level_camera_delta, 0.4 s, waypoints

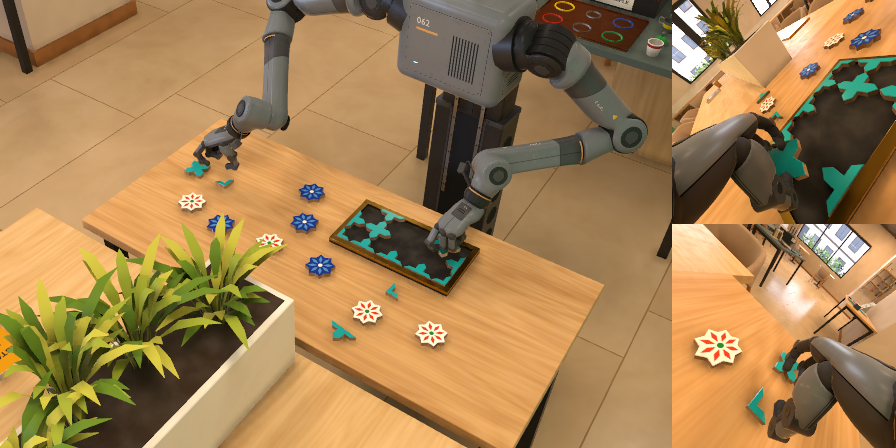R -281 1311 1660, 0 100 0, -93 0 37, 26, tips 17 18 108, 27 76 109, 6 44 75, -13 40 67. L 303 1309 1360, 0 100 -1, 78 1 63, 19, tips 16 -22 108, 26 -71 109, 6 -45 63, -14 -43 56. Base. Camera 1364, 2 67 74, 100 -3 0

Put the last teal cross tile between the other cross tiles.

R440523543500525501499t500500500i500500500m500500499r500500500 L472514505500528500485t502490497i499509497m500500500r500500500 B500500500
